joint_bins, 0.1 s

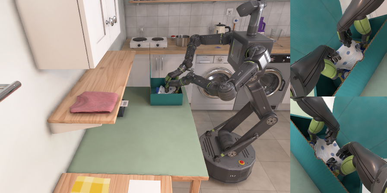R joints 81 30 -110 100 16 -43 85, 549 -27 892, 26 13 -96, 86 43 29, 32, tips 15 23 124, 21 70 125, 4 70 125, -12 70 121, -28 72 109. L joints 57 37 -79 100 23 -46 53, 553 66 887, 25 -12 -96, -86 43 -27, 31, tips 15 -24 124, 21 -70 126, 4 -70 125, -13 -70 121, -28 -73 109. Torso joints 459. Base. Camera 668 1381 1625, 6 -86 -51, -100 -5 -3

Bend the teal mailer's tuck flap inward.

128 129 128 129 130 128 128 85 128 128 128 128 128 128 128 128 128 128 128 128 128 128 128 130 128 127 128 132 126 126 83 128 128 128 128 128 128 128 128 128 128 128 128 128 128 128 128 128 128 128
